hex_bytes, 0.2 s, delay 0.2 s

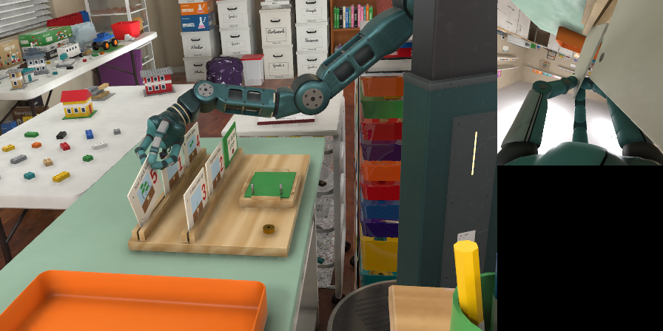R -248 424 1064, -19 31 -93, 95 -17 -25, 4, tips 0 -13 153, 7 4 151, -8 5 153. Base. Camera 1340, -3 39 92, 100 8 0

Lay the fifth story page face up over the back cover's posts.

7E180480E7F67AC7F0FFF800800800800800800800800800800800800
